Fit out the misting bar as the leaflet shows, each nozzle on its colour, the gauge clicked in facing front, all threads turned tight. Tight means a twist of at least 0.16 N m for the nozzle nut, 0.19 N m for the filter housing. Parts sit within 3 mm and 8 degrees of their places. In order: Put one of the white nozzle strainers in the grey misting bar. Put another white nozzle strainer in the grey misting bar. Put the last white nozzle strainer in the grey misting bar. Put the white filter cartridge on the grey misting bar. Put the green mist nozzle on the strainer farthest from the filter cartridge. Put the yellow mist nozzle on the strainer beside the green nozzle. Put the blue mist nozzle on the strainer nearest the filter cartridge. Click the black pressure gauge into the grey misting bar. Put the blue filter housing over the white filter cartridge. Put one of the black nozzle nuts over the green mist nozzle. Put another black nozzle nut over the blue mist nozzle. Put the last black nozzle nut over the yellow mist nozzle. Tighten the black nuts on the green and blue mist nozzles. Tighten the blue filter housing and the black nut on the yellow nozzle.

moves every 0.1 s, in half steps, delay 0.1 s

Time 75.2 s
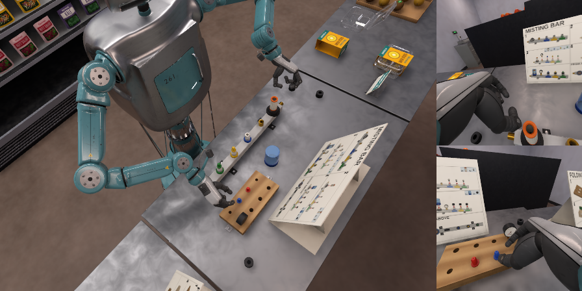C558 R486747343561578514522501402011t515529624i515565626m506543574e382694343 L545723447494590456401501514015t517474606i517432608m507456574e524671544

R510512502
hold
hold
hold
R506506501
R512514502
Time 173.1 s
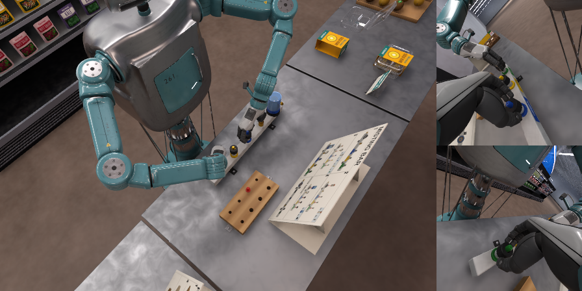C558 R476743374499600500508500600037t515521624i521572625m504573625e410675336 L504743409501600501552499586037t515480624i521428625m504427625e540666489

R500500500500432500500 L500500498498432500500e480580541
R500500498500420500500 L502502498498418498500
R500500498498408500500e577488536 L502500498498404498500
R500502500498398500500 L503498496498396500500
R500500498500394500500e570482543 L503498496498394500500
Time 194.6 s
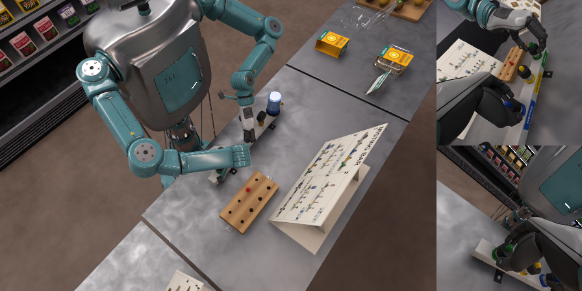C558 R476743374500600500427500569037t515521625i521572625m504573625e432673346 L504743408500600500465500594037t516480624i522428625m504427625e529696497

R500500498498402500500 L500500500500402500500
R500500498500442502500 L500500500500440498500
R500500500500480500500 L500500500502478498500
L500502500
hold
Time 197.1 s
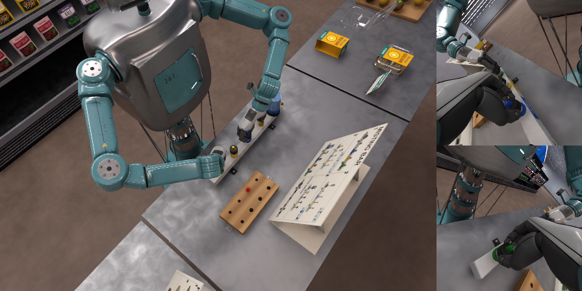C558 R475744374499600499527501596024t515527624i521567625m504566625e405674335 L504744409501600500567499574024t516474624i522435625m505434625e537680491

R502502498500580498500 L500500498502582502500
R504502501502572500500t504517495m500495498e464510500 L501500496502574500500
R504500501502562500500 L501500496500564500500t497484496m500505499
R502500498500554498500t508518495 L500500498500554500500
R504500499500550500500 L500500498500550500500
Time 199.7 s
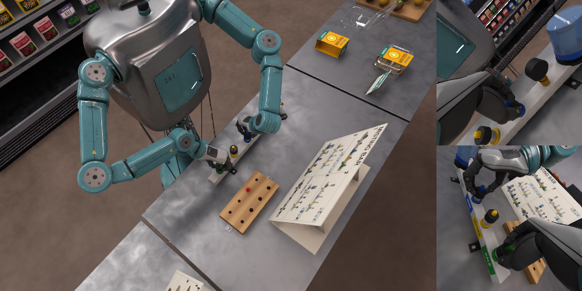C558 R476744374500600500599500486026t513525625i522566625m504566625e391685337 L505744409500600501568500427022t522472624i522435625m504433626e523677454

R500502502500498500500t501499500i500502500m500503500 Lt498502500i500498500m500498500
Rt501499500i500503500m500503500 Lt498502500i500498500m500497500
Rt501494499i500506500m500506500 Lt497506500i500494500m500493500
Rt502492499i500507500m500507500 Lt495510500i499490500m500492500
Rt501494499 Lt495508500i499492500
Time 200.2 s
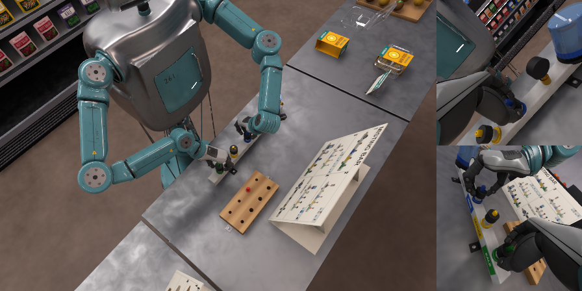C558 R476744374500600500599500487036t514520624i522572625m504571625e391685337 L505744409500600500568500427034t520477624i522429625m504427626e523677454

Rt501498500 Lt496504500i499496500m500498499
R500498500 L500496500t498501500i500499500m500499499
R500484500i499501500 L500484500t499506500i500494500m500494499
R500470500500498500500 L502470500500498500500t500510500i500490500m500489500e512480502
R502462500500486500500m500501500 L503460505500488500500t500509500m500491500e520474514
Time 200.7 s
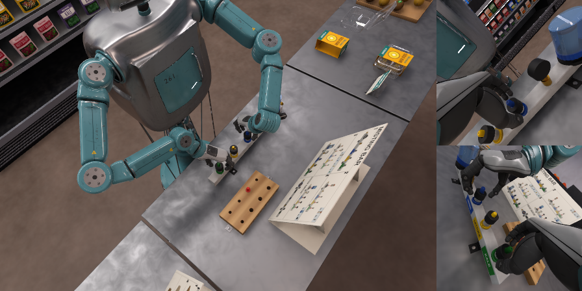C558 R476742374500600500599500488044t515517624i521576625m504576625e391684337 L505742409500600500568500427051t515486624i521420625m504420625e523676455

R506462503500470500500 L508456510500474500500
R509470508500452500500 L515460517500456500500
R510480512500438502500 L519466522500442500500
R510486514500432502500 L520474524500434502500
R512490512502430500500 L520478524500432502500e537492580
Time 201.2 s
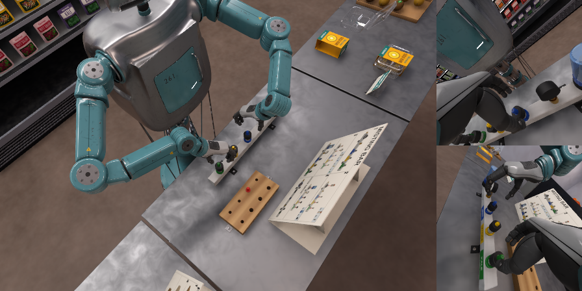C558 R478734376500600499596501527044t515517624i521576625m504576625e392676334 L508731412501600500590499456064t515493624i521414625m504413625e531671465

R512492512502430500500 L520482524500434502500e532490581
R510492512500430500500 L519482522500434500500e526490582
R508494512500430500500 L517486521502434500500e520492583
R510494512502430498500 L517486521500434502500
R510494514502428498500 L517488521500434502500
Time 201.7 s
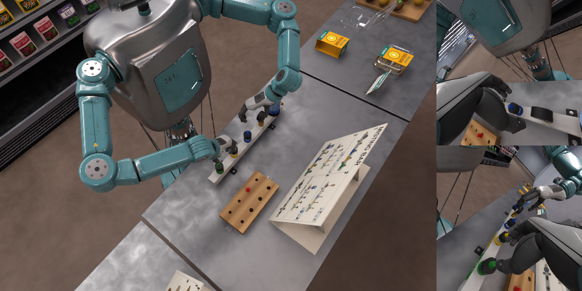C558 R480732379500600500561500579044t515517624i521576625m504576625e402670333 L513727418501600500599499517064t515493624i521414625m504413625e539669486

R510496514500428500500 L519490522500434500500
R510498512500430500500 L519490522500434500500
R510498512500430500500 L517490521500434500500
R508498512500430500500e572496531 L517490519500434500500e496478568
R510498512498430500500e571492533 L517490519500434502500
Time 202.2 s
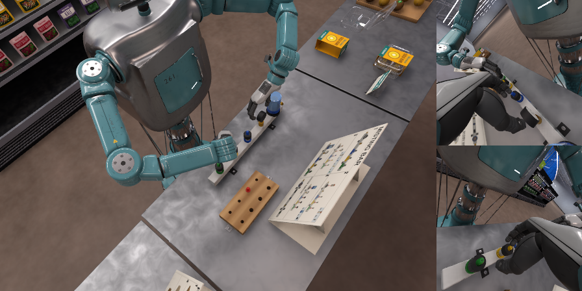C558 R483731383500600501500499600044t515517624i521576625m504576625e418673338 L517724424501600500571499571064t515493624i521414625m504413625e540667507

R510500512498430500500e570494539 L517492521500432502500
R510502512500430500500e568496543 L517494521500432500500
R512500512500432500500e565494546 L517492521500434500500
R510502512498432500500e561492547 L517494521500434500500
R510504512498430500500 L519494522500432500500
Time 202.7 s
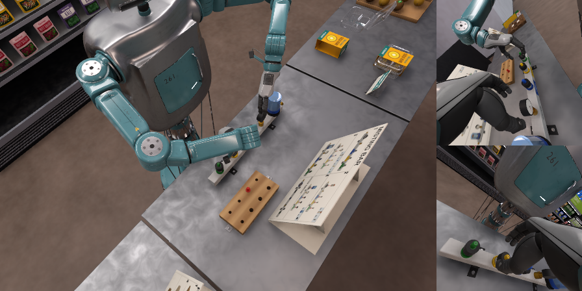C558 R486731386500600501440499580044t515517624i521576625m504576625e436671349 L522722430500600500517500599064t515493624i521414625m504413625e538662522

R512504514500430500500 L520494522500432500500
R512506514500430500500 L520496524500432500500
R514510515498432498500 L520496524500432500500
R512514514498432498500e538492547 L522498524498432500500
R512520512500436500500e532494546 L524500527498432500500
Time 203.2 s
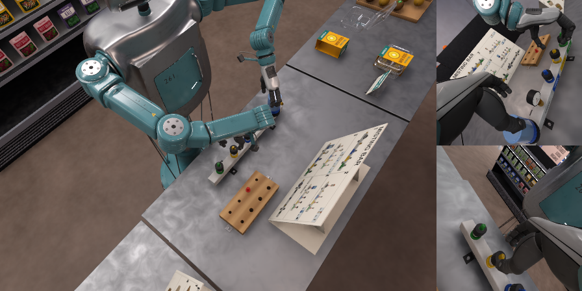C558 R489733390500600500404500528044t515517624i521576625m504576625e449670363 L527720436500600500456500590064t515493624i521414625m504413625e535663528

R507530507500460500500 L525504529500434500500
R503538505500484500500 L525510529500436500500
R500536500 L520524524500446500500
R500528500 L515536519500462500500
L510544512502480500500
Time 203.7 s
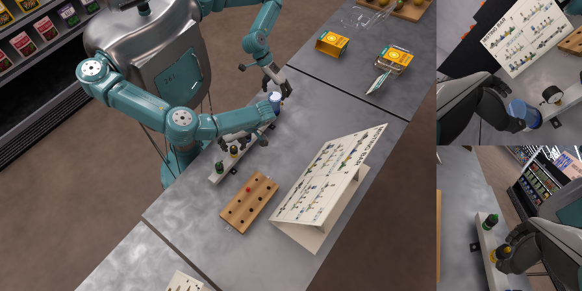C558 R490741391499600500400499503044t515517624i521576625m504576625e454672371 L533724443500600499415501553064t515493624i521414625m504413625e535667527

R500504500 L503544505
L500536500
L498526500e501504496
L500514500
hold
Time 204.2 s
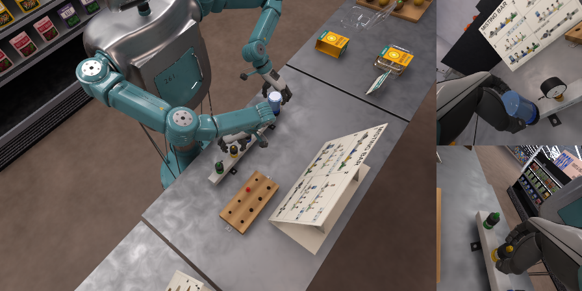C558 R490742391499600500400499503044t515517624i521576625m504576625e454673371 L534733444500600500412500548064t515493624i521414625m504413625e535671525

hold
Lt500498500i500501500m500501500
Rt500505500i500495500m500496500 Lt500494500i500505500m500505500
R500500502 L500500500498502500500
R500500502500502500500m500496500 Lt500495500i500505500m500505500
Rt500504500i500496500m500496500 L500500500500502500500t500496500i500505500m500505500
Ri500496500m500496500 Lt499501500i500505500m500505500
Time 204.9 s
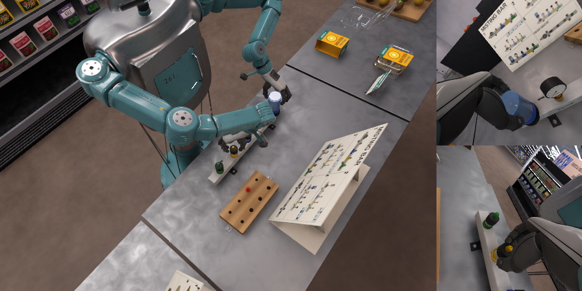C558 R490742391499600500400499504035t515521624i521571625m504572625e454673371 L534733444500600499413501549054t516488624i521419625m504419625e535671526

R500500500498502500500t500503500i500496500m500496500 L500498498500502500500i500505500m500505500
Rt500504500i500496500m500496500 Li500499500m500505500
R500500500500502498500t500504500i501500500m500496500 L500500500500502500500t500496500i500501500m500499500
Rt500501500m500496500 Lt500491500i500504500m500501500
R500500500500510500500t500502499i500498499m500501500 L500500500500508500500t501488499i500507499m500502499
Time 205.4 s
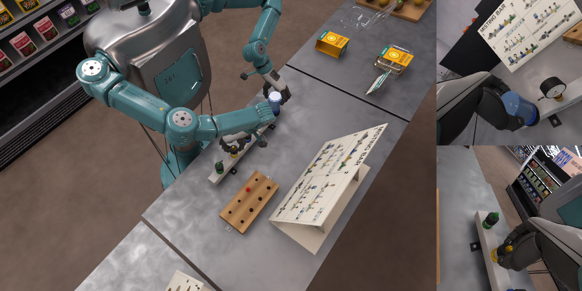C558 R490742391500600500400500505027t515525624i521568625m504567625e453674371 L534733444500600500414500551051t515488624i521422625m504422625e535671526

R500502500500546500500t500506499i499495499m500500499 L500500500500540500500m500504499
R500502500500582500500t501508498i499495499m500499499 L500500500500574500500t500489499i500508499m500505499
R498500500500600500500t501504500i500497500m500499500 L498500500500590500500
R498500502500600500500t501505499i500496499 L498502500500592500500
R500500502502592500500t501506499i500495499m500499500 L500500500500582502500e497466516
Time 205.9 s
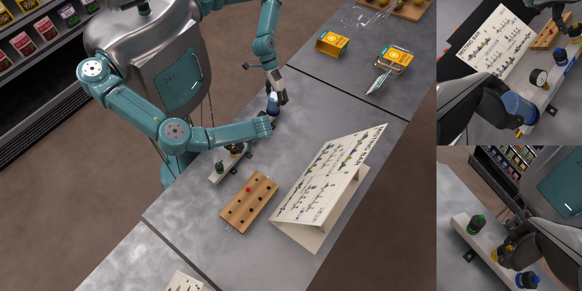C558 R490743391500600499421501561026t515526624i521567625m504567625e448677364 L534734444500600500452500587048t516486624i521423625m504423625e532666534

R500500500502582500500 L500500500500572500500
R500500500500576500500e442508449 L500500500498568500500
R500500502500576500500 L500500500500568500500
R500500502502576500500 L500500498500568500500
R500500500502580498500 L500502500500574500500
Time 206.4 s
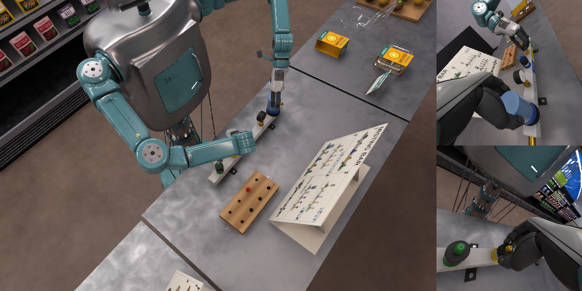C558 R490743391500600499484501599026t514526624i522567625m504567625e433680350 L534734444500600500515500599048t516487625i521423625m504423625e532660535

R502502500500592500500e428498459 L500500500500584500500
R502502500500600500500 L498500500500590500500
R502500500500598500500t502508498e436508474 L498500498500590500500t498488498
R502500502502594498500i499495499m500498499e436544495 L498500498500586500500
R502500502502596498500t503510498i499494499e438580519 L498500498500588500500
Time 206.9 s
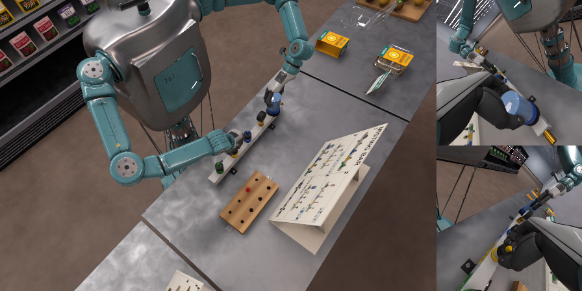C558 R490743391500600499563501578026t514526624i522567625m504567625e416681341 L534734444500600499579500561048t517487624i521423625m504424625e537663522

R502500500500600500500e451590538 L498500500500590498500
R502502498500604500500t503511498i500494499m500498500 L500500500500592498500
R502502498500606498500 L500500498502596498500t497488499m501503499
R502502498500608498500 L498500498502596498500e505496418
R502502498500610500500i499493498 L498500498500596498500e503484425
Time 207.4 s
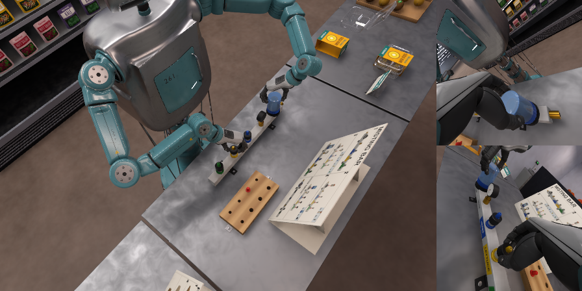C558 R490743392500600500600500496025t515526624i522566626m504566625e405701349 L534734444500600499598500482049t517487624i521423625m504423625e541665503

R502502498500608502500 L500500500500596498500
R502502498500604502500 L500500498502592498500
R500500500498570502500 L498500498502562498500
R500500500498528502500
L498500498500506498500
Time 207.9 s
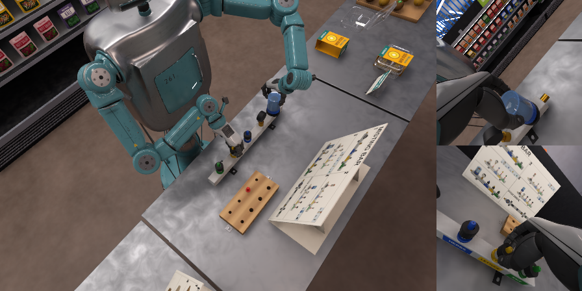C558 R490743391501600500567500426025t515526624i521566625m504566625e415714368 L534734444500600499564500423049t516486624i522423625m505423625e541663488

hold
L500500500500500500500
hold
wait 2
L500500500500500500500
hold
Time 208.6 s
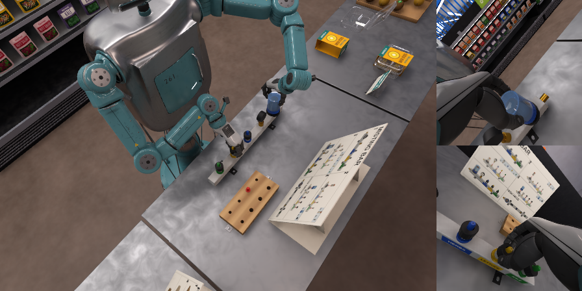C558 R490743391500600500567500425025t515526624i521566625m504566625e416714369 L534734444499600499564500423049t516486624i521423625m505423625e541663488

hold
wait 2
Rt501506499i500497499m500499500 L498500498t499495500i500504500m500502500
Rt499500500i500499500m500499500 L497500495500500498500t501500500i500500501m500501500
R500500500500498500500t500499500i500501500m500501500 Lt500501500i500499500m500499500
R500500500500490502500t500498500i500502500m500502500 L497500495502494498500t499501500i500499500m500498500
